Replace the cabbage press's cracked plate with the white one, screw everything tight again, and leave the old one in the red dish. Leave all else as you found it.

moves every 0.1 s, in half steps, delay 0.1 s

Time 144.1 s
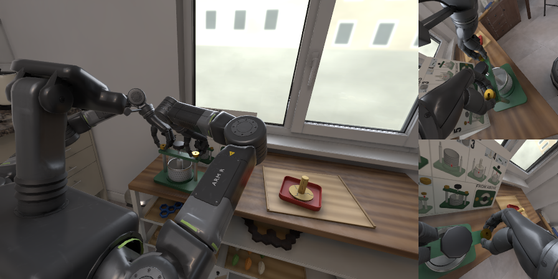C525 R489597419500600500588500548021t516530624i524566625m507567625r490543556l478541551e525550352 L453597434500600500403500524020t516470624i524435625m505434625r490457556l478458551e365574408

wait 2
R500494497500490500500t501513496i499491498m499494498 L501496499500488500500t499483494i499509497m500509496
R500494497500472500500t500504499i500497499m500498499 L501494499500472500500t499494498i500503499m500503499
R500494497500440500500t500499500i500501500m500501500 L501494499501440501500t500501500i500499500m500499500
R502494496500410500500t500499500i500501500m501501500e571518459 L501496499501410501500i499498500m500499500
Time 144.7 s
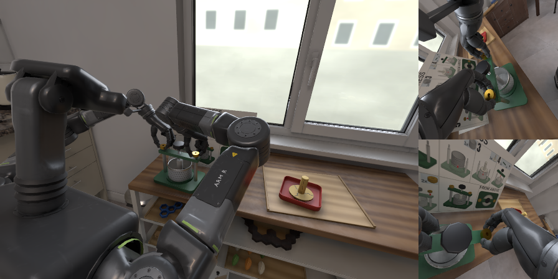C525 R489597419500600500581500559023t516529624i525566625m506567625r490543556l478541551e526550351 L453597434500600500401500511022t515471624i525434625m505434625r490457556l478458551e364574408

R502496496500398500500t499498500i500502500m500502500 L501496499501396499500t500501500i499498500m500498500
R502500496501394501500t499498500i500502500m500502500e573536452 L502496496500396497500t501502500i499498500m500497500e484460488
R501502499500392503500t500496500i499503500m500504500 L502496496500394500500t501505500i500496500m500495500r500501501l500501501
R503500497501392501500t500497500 L502496496500392500500t500505500m500497500r500501502
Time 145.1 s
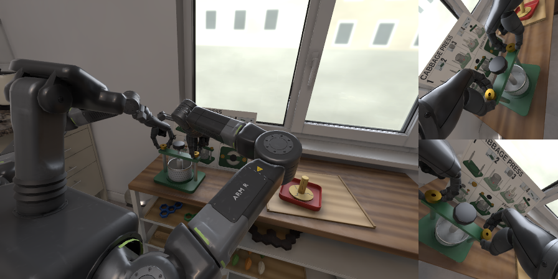C525 R489597419500600500523500597028t516527624i524569625m506570625r490543556l478541551e540555343 L453597434500600500418500443028t515474624i524431625m505431625r490457556l478458551e357568405

R501498499501392501500t500497500m500501500r500500503l500500502 L503498497500390500500m501499500r500502506l500502505e557454502
R501498499501394501500t499498500r500499504l500499503 L501498499500394500500r500501504l500501504
R500498500500396503500t499498500r500498507l501498506 L500496497500394500500m501500500l501502504
R501500499500396500500e484562536 L500498497500394500500r500500502l501501504e593470501
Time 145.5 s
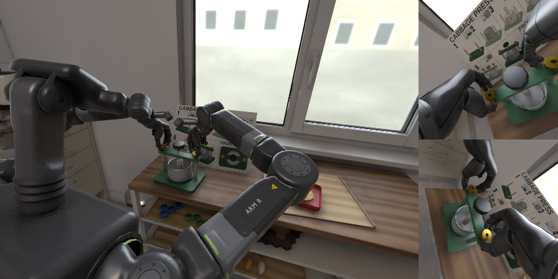C525 R489596419500600500450500587033t515523624i524571626m507572625r490542559l478541553e548565338 L453597434500600500479500402034t515478624i524428625m506429625r490459561l478460555e366559405

R499500499501408501500r500501503l500500503 L500498497501408501500e585468495
R499500499501444501500r500500502l500500502 L499498496500444503500r500500502
R497496497500478500500r500500502l500500502 Lr500500502
Lr500500502
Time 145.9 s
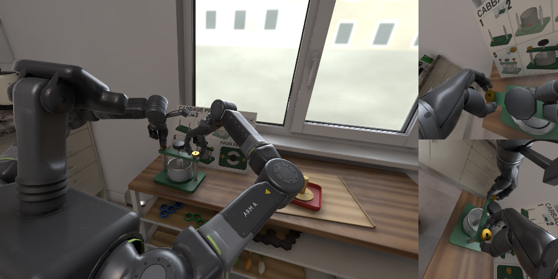C525 R489597419499600500414499550034t515522624i524571626m507572625r490541564l478540558e545574344 L453597434500600500531500405035t515478624i524428625m507429625r490459563l479461559e381553405

Rr500499501 Lr500500502l500500501
Rr500499501
L500498500
hold
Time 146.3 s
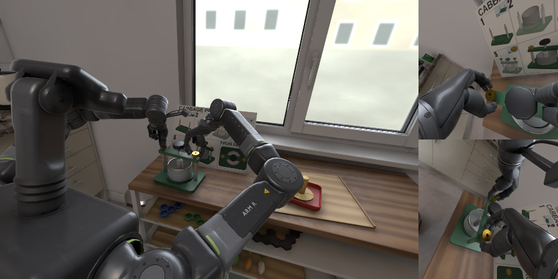C525 R489597419500600500413500550034t515522624i524571626m507572625r490540566l478540559e544574345 L453597434500600500531500405035t515478624i524428625m507429625r490459565l479461560e382553405

R500500500
hold
hold
hold
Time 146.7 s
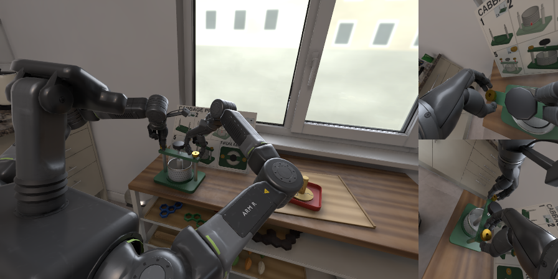C525 R489597419500600500413500550034t515522624i524571626m507572625r490540566l478540559e544574345 L453597434500600500531500405035t515478624i524428625m507429625r490459565l479461560e382553405

R499498499500502500500t500503500i500495500m500497500 L500498497500502500500t500497500i500503500m500503500
R499498499500504500500t500504500i500494500m500496500 L500498497500504500500t500496500i500504500m500504500
R499498499500506500500t500504500i500494499m500496500 L499498499500506500500t500496500i500504500
R500496497500512500500t500504500m500496500 L499498499500512500500t500496500i500504500m500504500
R500496497501546499500t500499500i500499500m500499500 L499498499500544500500i500504500m500504500e460504501
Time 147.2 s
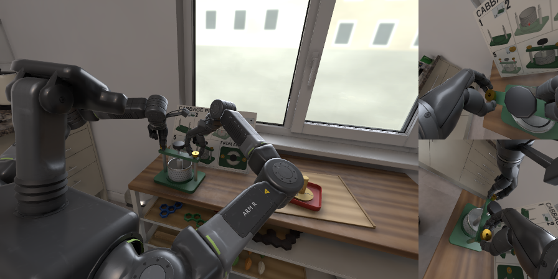C525 R489597419500600500415500553026t515526624i524566625m507567625r490540566l478540559e545574345 L453597434500600500528500404027t515475624i524432625m507432625r490459565l479461560e381553405

R500498497501582499500t502519494i499490497m499492497r500500499l501500499 L499498499500582500500t501487497i499506499m499505499l500499499
R497496497500602500500t505538483i497479493m499483492r500500497l501500498 L496496498501602499500t503469488i498514495m499513494r500500497l501500498
R496496498500604500500t507545476i496475489m499478489l501500497 L497496497500604497500t505458479i497520492m499519491l501500497e418538499
R497496500500604500500t506541478i496477490m499479490r500500497 L499496499499602499500t504463482i497519492m499517491r500500497l501500497
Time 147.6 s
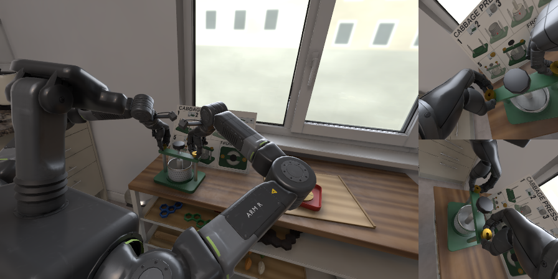C525 R489597419500600499456500590020t515530623i524564625m506565624r490540564l479540558e548569339 L453597434499600500472500404020t516470624i524434625m506435624r490459564l479461558e369557405

R500496500500606500500t506539481i497478492r500500497l500500498 L500496500500606500500t503464483i497521492m499518492r500500497
R501496499501608501500t504533485i498482493m499484493r500500497l500500498e455452531 L500496500501608499500t502470488i497518494m500515494l501500498
R501496499500606500500t503527490i498485495m500487495r500500497l500500498 L500496500500606497500t500474490i497516495m502513495r500500497l500500498
R501496499500604500500t502521493i498489496m500490496r500500497l500501498 L500496500499604499500t499479493i497511497m502510497l500500498
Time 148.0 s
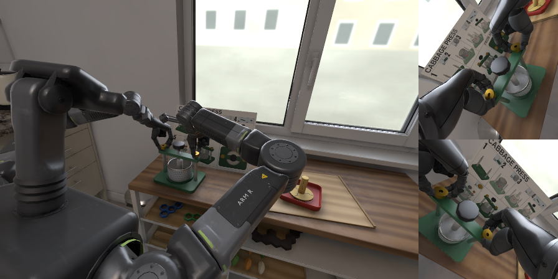C525 R489597419499600500528500596019t515530623i524563625m506565624r490540561l479540555e543560342 L453597434499600501415500447019t517470624i525435625m504436624r491459561l479461555e358565405

R501496499500608500500t501513497i498492498m500494498l500501498e421470553 L501496499499606499500t498484495i498510498m501508497r499499497l500500498e539550519
R502498496500606500500t501504499i499497499m500498499r500501497l500501498e413460547 L501496499500606500500t497489497i498507498m500505498l500499498
R500496494500572497500t501504499l500501498 L500496497499572499500t497492498i498506499m501504499r500499498
Ri499497499r500502499e467482511 L502496496499532499500t496493498i498505498r500499498l500499499
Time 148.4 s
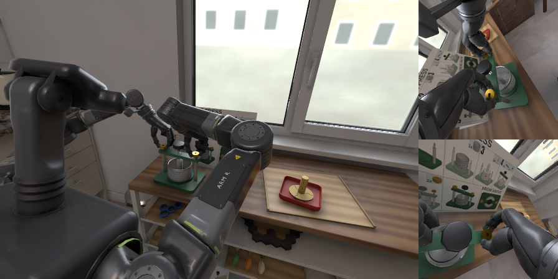C525 R489597420499600500585500553022t515528624i524564625m506566625r490540557l478541552e528552351 L453597434500600501401500517021t517471624i525434625m506435625r490459557l479460553e363574408

R502496496500506500500t501508499i499494499m500495499 Li498506498m501504498l500499499
Rt501515496i498491497m500492497l500500501 Lt497493498r500499499
Rt502524492i498487496m500488496r499501500 L500496497t500489497i499507498m500505497l500499499
Rt502526491i498486495m500488495 Lt501483495i499510497m500508497
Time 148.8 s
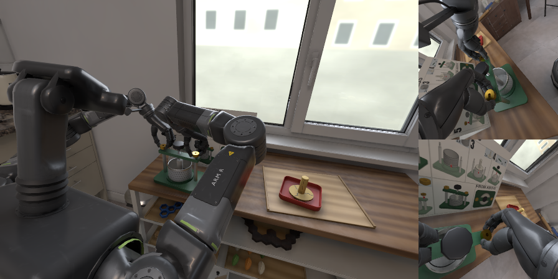C525 R489597420500600500588500547021t515528624i524563625m506565625r490542557l478541552e524550352 L453597434501600500403501523022t514472624i523434625m507435625r490458556l478459551e366575409

Rt502524492i498487496l500500499 Lt501480494i499511497m499510497
Rt501521493i497488496m499490496r500501499 L500494497t502478493i498512497m499511496
Rt501518494i497490497m499492497
Rt501515496i498491498m500493498 L500494497501500501500t502480493
Rt500513497i499492498m500494498 Lt502482494i498511496m500509496r499499500
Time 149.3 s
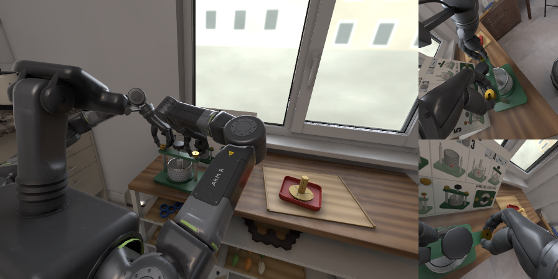C525 R489597420500600500588500548021t516529624i524564625m506565625r490543556l478542551e524550352 L453597434500600500403500523021t514471624i524434625m506435625r490458556l478458551e366575409

Rt500511497i499492498m500495498 Lt502485496i498510497m500508497
Rt500509498i499494498m500496499 Lt502486496i499509497
R500498494500494500500t500505499i499496499m500498499 L500494497500494500500t501492498i499505499m500504498
R500498494500484500500t500501500i500499500m500499500 L500494497500484500500t500499500i500501500m500501500
R502498496500462500500t500499500i500501500m500501500 L499494496500462500500t500501500i500499500m500499500
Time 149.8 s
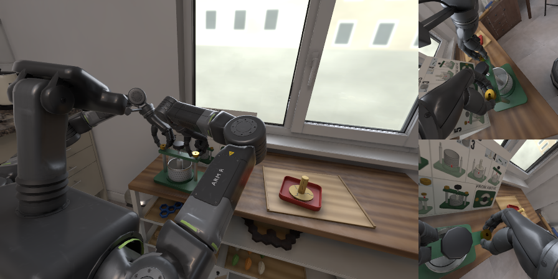C525 R489597420500600500587500549022t516528624i524564626m506566625r490543556l478541551e525550352 L453597434500600500402500522021t514471624i524434625m506435625r490457556l478458551e366575408

R500500497499428501500t499499500i500501500m500501500 L499496496500428500500t500501500i500499500m500499500
R500500497499402501500t499498500i500502500m500502500e576524455 L502498496500404500500t500501500i500498500m500498500
R500498497501392501500t499498500i500502500m500503500 L502498496500394500500t500502500i500498500m500498500
R500498497501392501500t499495500i499507499m500506500r500499502l500499501 L502498496500394500500t501505500i500495500m500496499r501502503l500501501
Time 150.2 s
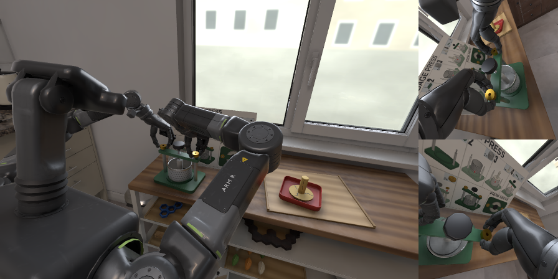C525 R489597419500600499559501581026t516526625i525567626m506567625r490543556l478541551e534552347 L453597434500600500402500478026t514473624i524432626m506432626r490457556l478458551e359572406

R501500499501390501500i499506499m500506500r500498506l501498505e561548460 L501498499500392500500i500497500m500496499r500501503l501502505e517454495
R501498499501390501500i499503500m500502500r500499504l500499504 L503498497500394500500m500498500r500502506l500501504
R501496499501390501500t500499500r500497504l501499503 L501496499500392500500r500501504l500501503
R501498499501392501500i500499500r500498504l500500502 L500498497500392500500l500500502
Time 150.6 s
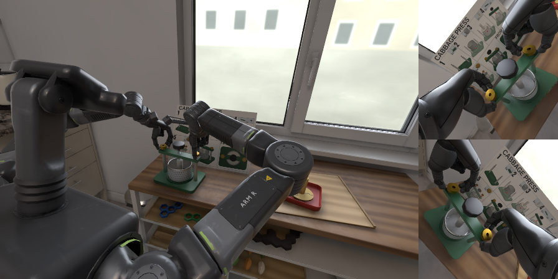C525 R489597419501600499487501599037t515522625i524573625m506574626r490541561l478540555e546561339 L453597434500600500443500418034t514477624i524428626m506428625r490458560l478460555e361563405

R500498500503394503500m500499500 L501498499501394501500r500500502e589464502
R499498499503396503500l500500502e477558543 L500500497501396501500r500500502l501500502e594454493
R499496499501420501500r500501502 L499496496501420501500r500500502e575458490
R499500499501460501500l501500502 L499496496499458501500r500500502l500500502
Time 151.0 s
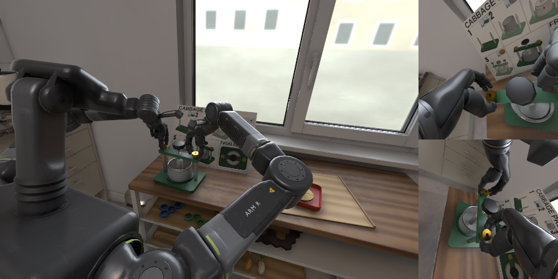C525 R489597419500600500424500564036t515521625i523572625m506572625r490539564l478540557e546572342 L453597434501600500513500401034t515478624i524428626m506428625r490459563l478460557e377555405

L497496497499488501500r500500502l500500502
R497498497
Rl500500501
L500500497
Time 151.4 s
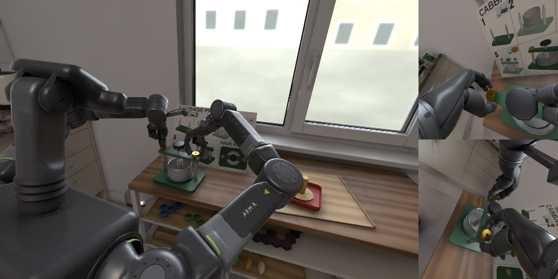C525 R489597419499600500413499550036t515521625i524572625m506572625r490540566l479540559e545574344 L453596434500600500532500405034t515478624i524428626m506428625r490459566l478461559e382553405

Rt500501500i500499500m500499500 Li500502500m500501500
Rt500506500i500495500m500495500 L500498497500502500500t500495500i500506500m500505500
R499496499499504499500i500495500m500495500 L499498499500504500500i500506500m500505500
R499496499499506499500t500505500i500495500m500495500 L499498499500506500500i500505500m500505500
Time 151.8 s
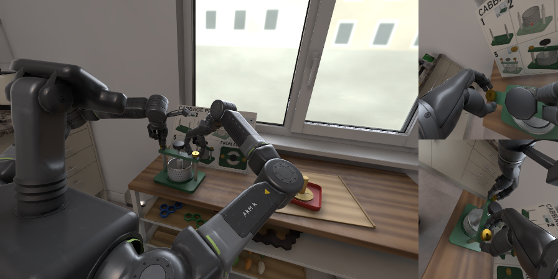C525 R489597419499600500414499550032t515523625i524570626m506570625r490540566l478540559e545574344 L453597434500600500531500405031t515477624i524431626m506430625r490459566l478461559e382553405

R499498499500506500500t500507498i500496499m500496499 L499498499500506500500t501500500i500502500m500501500
R500498497500530500500t502524492i499488497m500489496r500500498l501500498 L500498497500530500500t501487496i499508497m500506497r500500499l501500499e474502502
R500498497500568500500t504538483i498482493m499482492r500500497 L500500497500568500500t502481494i498510496m500508496r500500497l501500497
R497496497501596499500i497482493r500500497l501500497 L497498497500596500500i498509497m500508497
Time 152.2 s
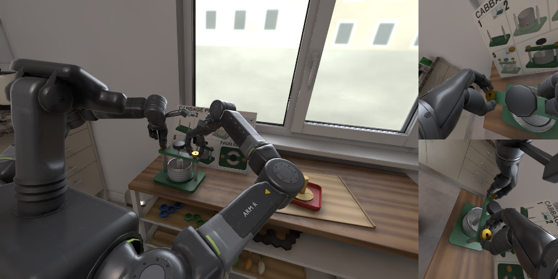C525 R489597419500600500419500558022t515529624i524566625m506565625r490540566l479540559e546573343 L453597434499600500522500402023t515472624i524435625m506434625r490459566l479461559e379553405

R496496498500604500500t505533486i497482494m499484493r500500497 L497498497499604499500t501479493i498510497m500510496r500500497l501500497e414536501
R497496500500604500500t505529489i497484495m500486494r500500497l500500498 L499498499499606499500t501474490i498515495m500513494r500500497
R499496499500606500500t505525491i498487496m500488495r500500497l500500498e475450512 L499498499499606499500t502470488i498517495m499515494l500500498
R499496499500606500500t504519494i498490497m500492497r500500497l500500498 L499498499500606497500t502467485i497519493m499517492r500500497l500500498
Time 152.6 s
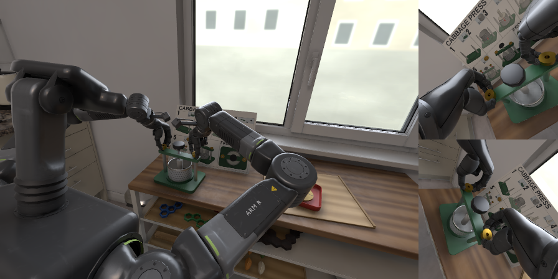C525 R489597419500600499475501597020t514530624i525565625m505564625r490540562l479540556e548566339 L453597434499600500454499411020t516470623i524435625m506434624r490459562l479461555e363559405

R499496499500606500500t504513496i498493498m500495498r500501497l500501498 L499498499500604497500i497517494m499517493l500500498
R499498499500604500500t503509498i498495499m501496499l500501498e434460547 L499498499500604500500t502471488i498515495m500514494r500499497l500499498
R499498499500608500500t503508498i498495499m501497499r500501498l500501498 L501498499500606500500t501476491i498513496m501512496l500499498e530550518
R499496499500610500500t503510498i499494499m500496499r500501498l500501498e413466553 L501500499499610499500t500480493i498511496m501510496r500499498
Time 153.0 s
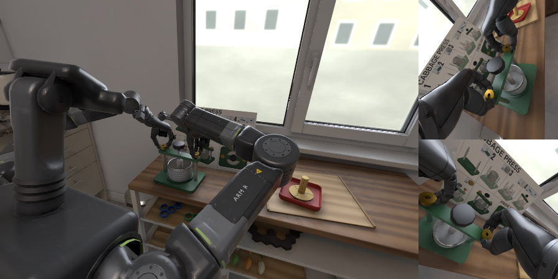C525 R489597419499600500546500589021t514529624i524566625m506565625r490541558l479541553e538557345 L453597434499600500406499465019t516470623i524436625m505435624r490459559l479460553e358568405

R499496499499588499500t503513497i499493498m500495498e422468539 L501500499499588499500t499484495i498508497m501508497l500499499
R499496499499548499500t504514496i499492498m500494498r499501499 L503500497499548499500t499487496i499507498m500506498r499499499
Ri499493498r499501499 Lt498487496i499506498l500499499
R500498497t505513497m500495498r500502499 Lr500499499
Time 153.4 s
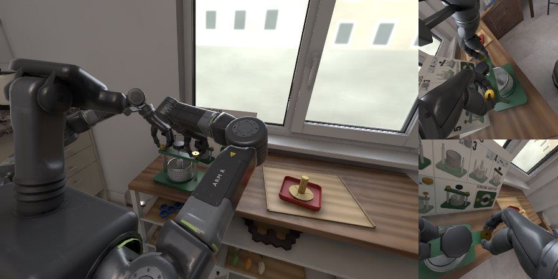C525 R489597420500600500587499549022t514528624i524565625m506565625r490542556l478542551e525550352 L453597434500600500403500522021t516471624i524436625m506435625r490458557l478459551e365574408

Lt499481494i499509498m500508497r500499499
R500498497499498501500t503509498i499495499m500496499 L501498499500498500500t500483495i499507498
R499498499499488501500t501503499i500498499m500499499r500499500 L501498499500488500500t500494498i500502499m500503499
R499498499500474500500t500499500i500501500m500501500 L501500499500474500500t500501500i500499500m500499500r500501501
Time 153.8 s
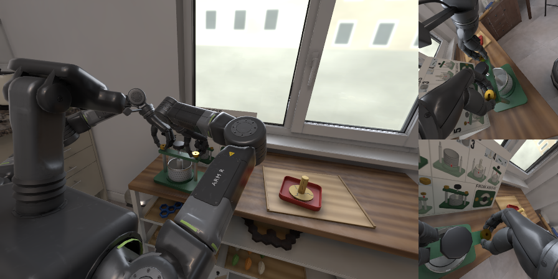C525 R489597419500600500588500548022t515528624i524565625m507565625r490543556l478542551e525551353 L453597434501600500403500523021t515471624i524437625m506435625r490457556l478458551e366574408

R500498497501442501500t500499500i500501500m500501500e544504471 L500500497500442503500t500501500i500498500m500499500e489500500
R500498497501410501500t500498500i500501500m500502500 L500498497500410503500t501501500i499497500m500498500e458480487
R500498497500394500500t500498500i500502500m500502500 L500498497501394499500t501502500i499498500m500498500
R502498496500396500500t500495500i500505500m500505500r500499502l500499501e570538455 L500496497501396499500t501503500i500497500m500496500
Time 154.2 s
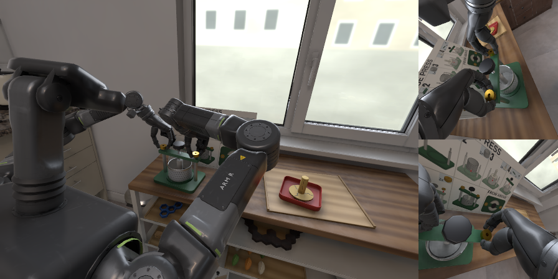C525 R489597420500600500564500577026t515526624i524567626m506567625r490542556l478542551e533552347 L453598434499600500401499485025t514474624i524434625m506433625r490458557l478458551e360573407

R503496497500394500500t500496500m500504500r500497503l501498503 L502496496500394497500t500503500m500497500
R502498496501394501500r500499505l501498505 L502496496500394500500
R501500499500392503500r500499504 L503498497500392500500i500498500m500499500r500501504l500500503
R501498499500394503500 L501498499500394500500l500501503e575458505
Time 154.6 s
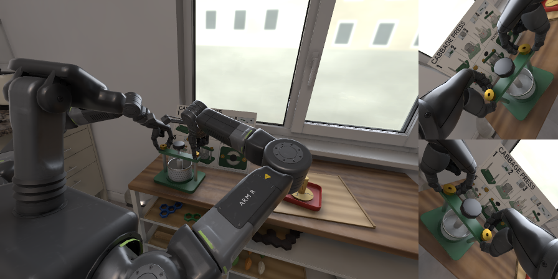C525 R489597419501600500494500600035t515522624i524572626m506572625r490540559l479539554e546560339 L453598433500600500437500422031t515477624i524431625m506429625r490458557l478458551e360564405

R501498499501396501500r500500502l500500502 L500498497500394500500i500498500l501502506
R500498497501396501500r500500502e484558533 L499498499500396500500t500501501r500501505l500501503e592464500
R499498499501406501500r500500502l500500502 L500496497500406503500e587456491
R499500499501444501500r500500502l500500502 L499496496500442503500r500500504l500500502
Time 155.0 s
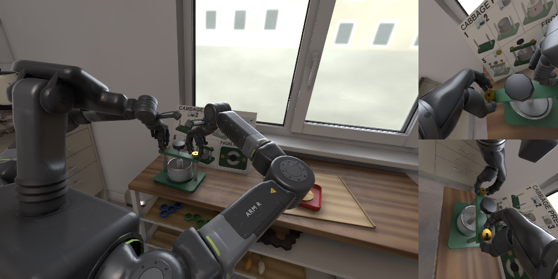C525 R489597419500600500429500570035t515522624i524572626m506572625r490540563l479539557e547571341 L453598434501600500506500400034t515477624i524429625m506429625r490460562l478460556e375557406

R497498497500480500500r500500502 Lr500500502
R497498497
Rr500500501 Ll500500501
hold
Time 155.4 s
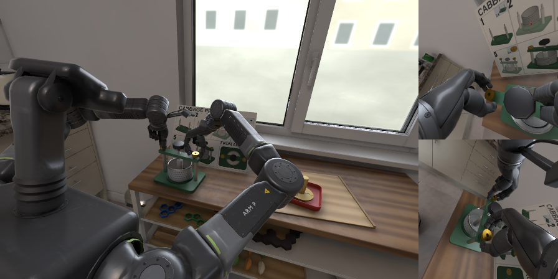C525 R489597419499600500413499550035t515522624i524572626m506572625r490540565l478539559e544574344 L453597433500600500531500405034t515478625i524428625m506429625r490460566l478460558e382552404

hold
L499500499l501501501
hold
L500500500
hold
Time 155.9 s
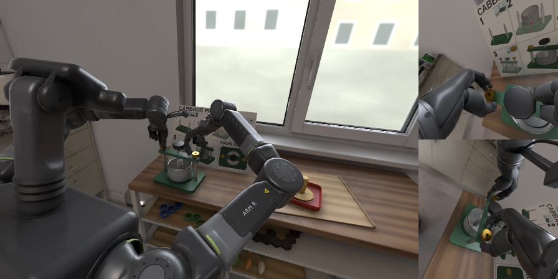C525 R489597419500600500414500550035t515522624i524572626m506572625r490540566l478539559e544574344 L453598434500600500531500405034t515478625i524428625m506429625r490460566l479461559e382553405

L499498499
hold
Rt500501500i500498500m500499500 Lt500498500
Rt500505500i500494500m500495500 L499496499500502500500t500494500i500504501m500504501
